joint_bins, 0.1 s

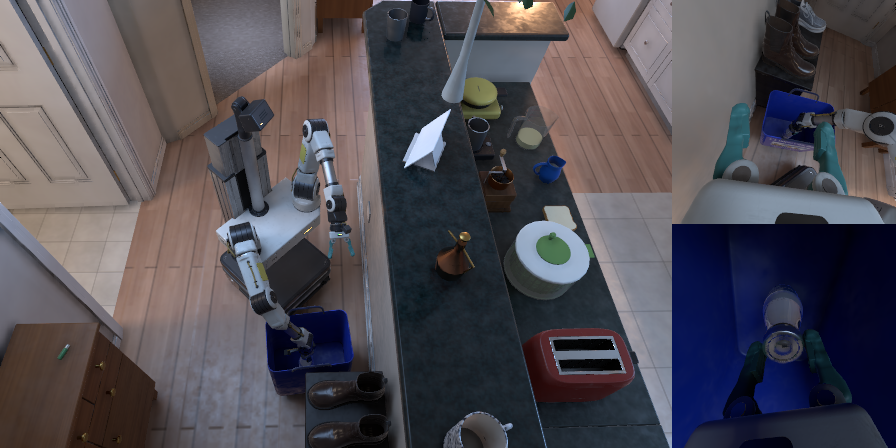R joints 28 102 28 65 110 -30 139, 448 -224 198, -1 0 -100, -96 27 1, 41. L joints 120 25 143 136 12 12 -32, 417 17 794, 64 -52 -57, -63 -78 0, 72. Torso joints 296. Camera 975 -666 2340, -36 42 -83, 73 69 3

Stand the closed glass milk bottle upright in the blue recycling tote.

128 128 128 128 128 128 128 220 128 128 128 128 128 128 128 254 128
